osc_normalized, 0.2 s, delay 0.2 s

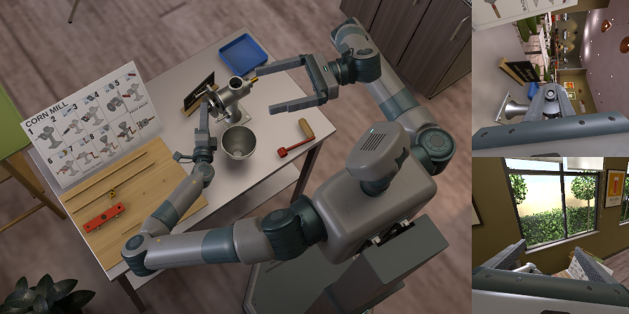R 374 130 681, 28 96 -9, 92 -29 -27, 128. L 649 161 175, 85 -51 -10, 13 1 99, 29. Camera -206 607 1920, 34 -23 -91, -50 -86 4

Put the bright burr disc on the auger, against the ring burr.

[0.000, 0.000, 0.000, 0.000, 0.000, 0.000, -1.00, 0.003, -0.032, -0.004, 0.000, 0.000, 0.000, 1.00]
